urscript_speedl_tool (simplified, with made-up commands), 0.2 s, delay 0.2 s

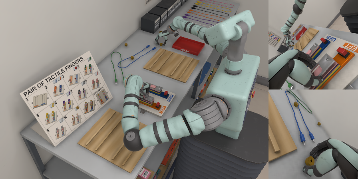R 212 980 1569, -3 100 1, -99 -3 16, 32, tips 13 17 104, 18 62 105, 4 62 105. L 69 933 964, 2 100 6, -51 6 -86, 29, tips 13 -18 104, 17 -60 105, 4 -60 105. Base. Camera 1847, 1 68 74, 100 -1 0

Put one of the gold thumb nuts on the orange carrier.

right: speedl(in_tool([0.000, 0.000, 0.000, 0.00, 0.00, 0.00]), a=5)
right: rq_move(248)
right: set_thumb([0.000, 0.000, 0.000])
right: set_index([0.000, 0.006, -0.002])
right: set_middle([0.000, 0.010, -0.002])
left: speedl(in_tool([0.000, 0.000, 0.013, 0.00, 0.00, 0.00]), a=5)
left: rq_move(209)
left: set_thumb([0.000, 0.005, 0.005])
left: set_index([-0.002, -0.007, 0.000])
left: set_middle([0.000, 0.000, 0.000])
set_base([0.000, 0.000, 0.00])
